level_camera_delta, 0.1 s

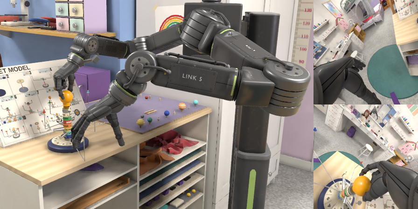R -320 329 1272, 0 100 0, -76 0 -65, 18, tips -5 17 104, 29 58 105, 5 38 59, -8 35 52, -18 34 48. L -124 309 776, 0 100 0, 100 0 3, 81, tips 13 10 103, 18 -89 104, 3 -90 105, -11 -90 102, -24 -88 86. Base. Camera 525, 1 27 96, 100 -2 0

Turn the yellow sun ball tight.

R500500501500500500488t510505500i492493498m500500500r500500500l500500500 L500500500500500500500 B500500500
